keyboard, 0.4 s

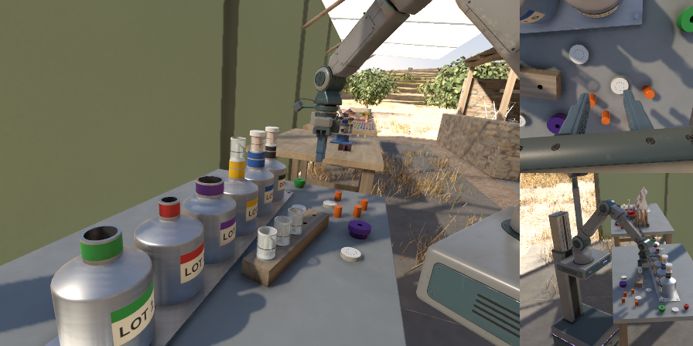R 196 172 833, 0 100 0, 34 0 94, 42. Base. Camera 338, 2 27 96, 100 -6 0

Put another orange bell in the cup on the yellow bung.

> d62 f54 w46
